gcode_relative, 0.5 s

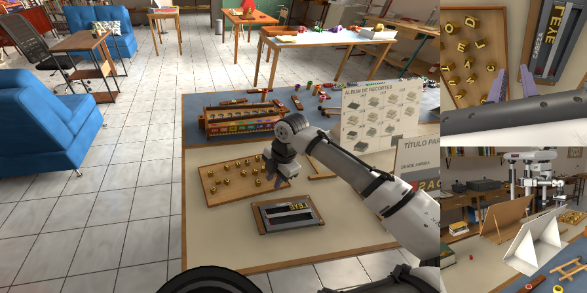R 597 -243 97, 0 0 -100, -94 -35 0, 24. Base. Head -8 43. Camera 252 -12 609, 72 -10 -69, -14 -99 0

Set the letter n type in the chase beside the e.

G91 G1 X72.9 Y53.9 Z-6.7 A-0.2 B0.0 C19.5 S24.2
